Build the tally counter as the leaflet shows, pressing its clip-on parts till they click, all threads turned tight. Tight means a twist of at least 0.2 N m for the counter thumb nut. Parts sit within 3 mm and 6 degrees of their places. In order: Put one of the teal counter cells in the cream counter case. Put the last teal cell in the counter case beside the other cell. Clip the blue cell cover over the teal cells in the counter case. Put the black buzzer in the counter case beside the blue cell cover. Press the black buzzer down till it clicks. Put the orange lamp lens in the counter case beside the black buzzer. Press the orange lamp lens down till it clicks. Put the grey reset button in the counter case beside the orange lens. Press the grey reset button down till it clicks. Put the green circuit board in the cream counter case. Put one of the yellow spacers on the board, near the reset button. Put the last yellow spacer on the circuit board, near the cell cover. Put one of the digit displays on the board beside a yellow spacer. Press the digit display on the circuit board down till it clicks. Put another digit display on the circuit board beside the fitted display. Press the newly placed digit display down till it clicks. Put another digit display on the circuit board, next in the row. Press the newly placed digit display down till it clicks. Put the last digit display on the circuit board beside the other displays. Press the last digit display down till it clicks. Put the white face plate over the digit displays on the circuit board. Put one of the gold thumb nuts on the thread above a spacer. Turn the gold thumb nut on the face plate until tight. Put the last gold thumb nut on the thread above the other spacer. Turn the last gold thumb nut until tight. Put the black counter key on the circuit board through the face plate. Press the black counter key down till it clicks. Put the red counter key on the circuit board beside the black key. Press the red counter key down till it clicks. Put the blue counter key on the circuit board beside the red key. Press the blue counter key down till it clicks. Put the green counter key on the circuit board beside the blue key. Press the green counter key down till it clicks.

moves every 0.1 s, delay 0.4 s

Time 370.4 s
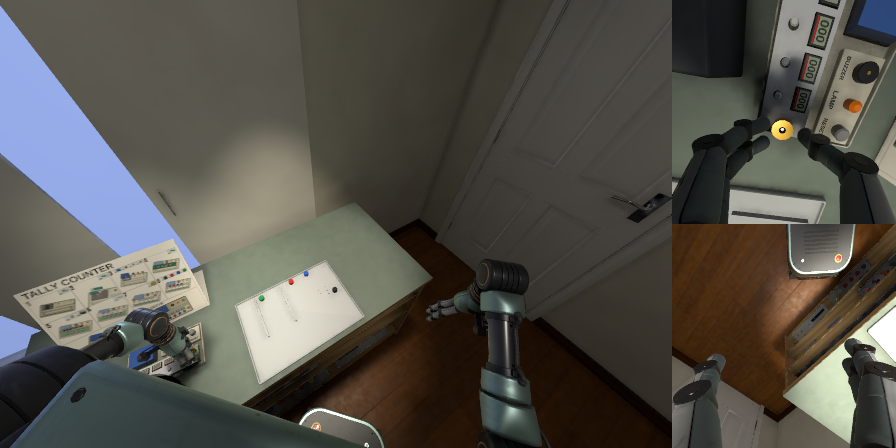C546 R586662312500600500403500523126t500425646i512574647m488574647e570630238 L379703303500600500438500578029t500524645i512477646m488477647e373591243 E514546

hold
B501499500
B506493500
B516481500
B526469500
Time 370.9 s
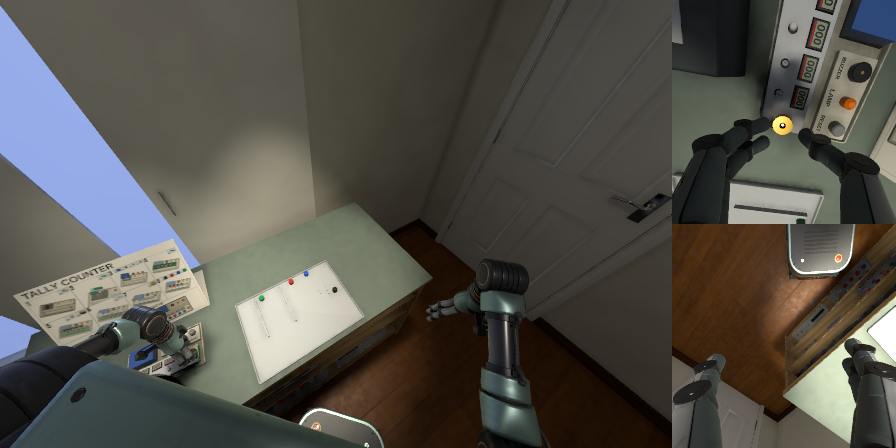C546 R586662312500600500403500523126t500425646i512574647m488574647e570630238 L379701302500600500438500578030t500524645i512477646m488477647e372590243 E514546

B532461499
B532462499
B525470499
B514484500
hold
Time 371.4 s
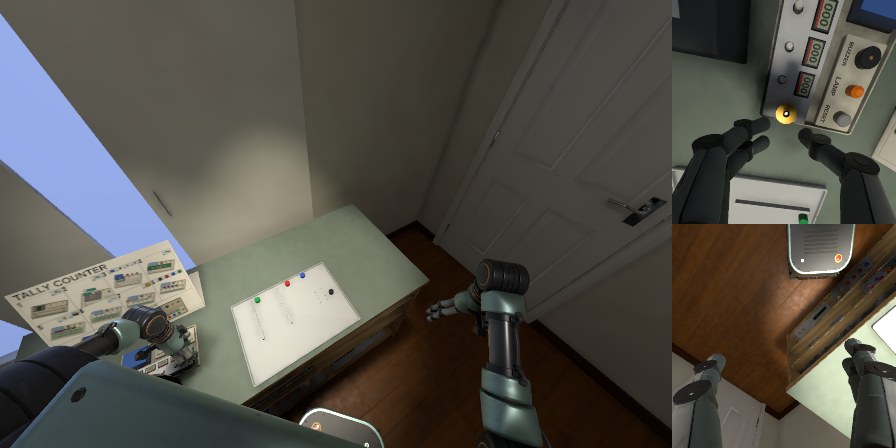C546 R588661312501600500403500523126t500425646i512574647m488574647e577630241 L381702303501600500438500578030t500524645i512477646m488477647e378590246 E514546

hold
hold
hold
hold
hold
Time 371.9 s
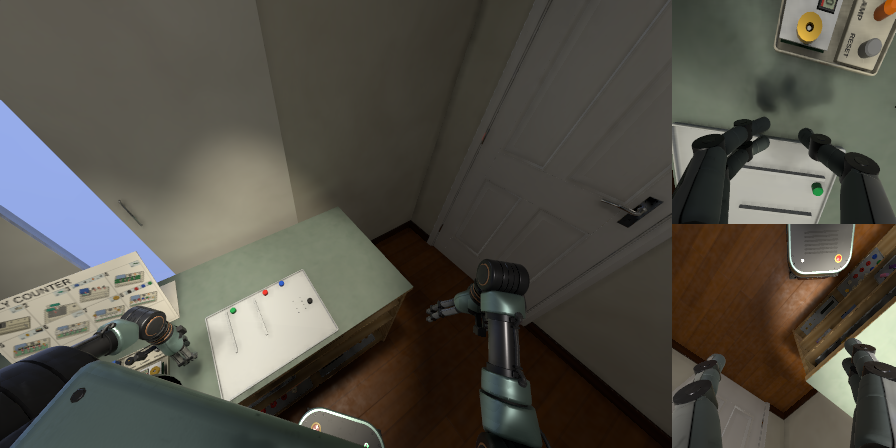C546 R585662310499600500403499523126t500425646i512574647m488574647e567630236 L378701301500600500438500578030t500524645i512477646m488477647e369589242 E514546

hold
hold
hold
hold
L508499503m500501500
